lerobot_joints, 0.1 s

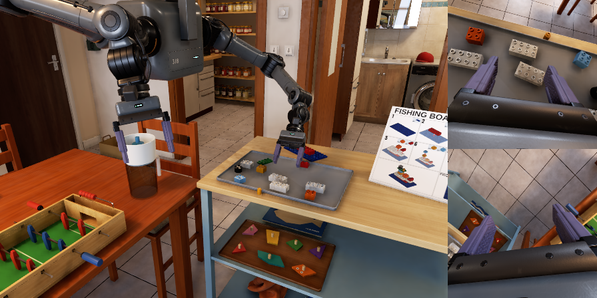R joints 30 115 -38 127 -61 0 -24, 343 -529 308, 28 -13 -95, -62 -78 -7, 94. L joints 55 38 -83 85 -38 11 -140, 495 37 84, 5 -75 -66, -100 -6 0, 77. Torso joints 496. Base. Camera 828 -1035 591, -45 81 -38, 87 48 -2
{"right_j1.pos": 29.8, "right_j2.pos": 114.9, "right_j3.pos": -38.3, "right_j4.pos": 127.4, "right_j5.pos": -60.8, "right_j6.pos": -0.5, "right_j7.pos": -24.1, "right_grip.pos": 100, "left_j1.pos": 54.8, "left_j2.pos": 37.6, "left_j3.pos": -83.0, "left_j4.pos": 84.8, "left_j5.pos": -38.2, "left_j6.pos": 11.4, "left_j7.pos": -139.7, "left_grip.pos": 81, "t1.pos": 496.1, "forward.pos": 0.0, "left.pos": 0.0, "turn_left.pos": 0.0}

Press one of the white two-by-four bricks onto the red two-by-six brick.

{"right_j1.pos": 29.8, "right_j2.pos": 115.0, "right_j3.pos": -38.5, "right_j4.pos": 127.4, "right_j5.pos": -60.7, "right_j6.pos": -0.4, "right_j7.pos": -24.1, "right_grip.pos": 100, "left_j1.pos": 56.8, "left_j2.pos": 30.5, "left_j3.pos": -85.4, "left_j4.pos": 78.0, "left_j5.pos": -40.2, "left_j6.pos": 14.4, "left_j7.pos": -142.8, "left_grip.pos": 81, "t1.pos": 496.2, "forward.pos": 0.0, "left.pos": 0.1, "turn_left.pos": 0.0}
